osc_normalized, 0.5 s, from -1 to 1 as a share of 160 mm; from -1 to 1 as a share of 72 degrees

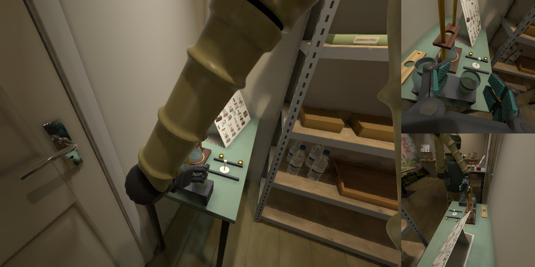R 536 0 879, 73 -40 -56, -48 -88 0, 80. Head -3 33. Camera 139 -5 1274, 84 -4 -54, -5 -100 0

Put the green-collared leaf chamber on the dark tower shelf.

[-0.115, -0.023, -0.181, 0.012, 0.028, -0.009, -0.44, 0.000, 0.000]
